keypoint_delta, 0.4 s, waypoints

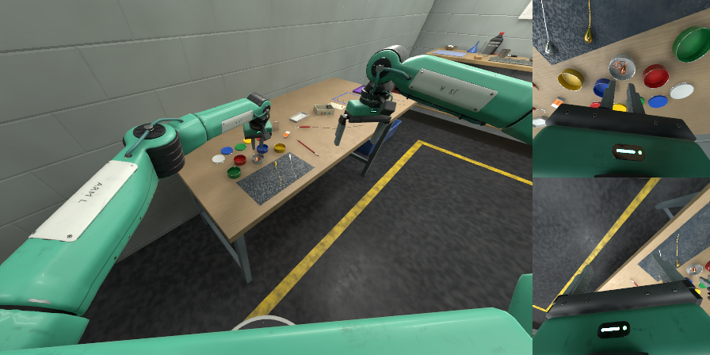R 286 314 486, 0 100 0, -100 0 -7, 110. L -41 463 669, -5 97 22, -98 -1 -21, 22. Camera 546, 0 70 71, 100 0 0

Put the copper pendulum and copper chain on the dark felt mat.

R500500500500500500500500500 L502567504496499498495500501
